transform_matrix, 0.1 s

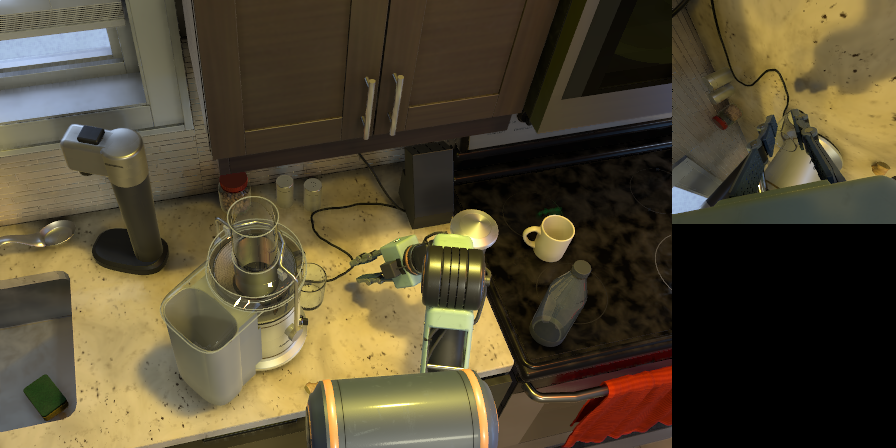R 544 -33 123, 48 42 -77, -77 -23 -60, 28. Base. Camera -335 323 1553, 57 -18 -80, -25 -97 5
matrix: 0.430 -0.766 0.478 0.544 -0.877 -0.230 0.422 -0.033 -0.214 -0.600 -0.771 0.123; gripper: 0.028
base: 0.000 0.000 0.000

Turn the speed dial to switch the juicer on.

matrix: 0.301 -0.865 0.400 0.521 -0.834 -0.035 0.551 -0.008 -0.463 -0.500 -0.732 0.115
